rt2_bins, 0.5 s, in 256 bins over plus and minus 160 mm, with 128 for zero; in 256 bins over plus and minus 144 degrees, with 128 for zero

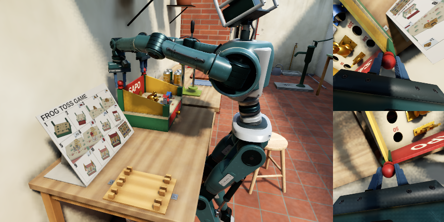R 637 -259 247, 0 1 -100, 11 99 1, 31. L 621 77 238, 3 -1 -100, 79 62 1, 31. Base. Camera 44 1018 563, 29 -87 -40, -95 -32 1

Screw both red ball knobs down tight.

0 127 128 128 128 128 79 255 128 127 128 128 128 79 255 128 128 128
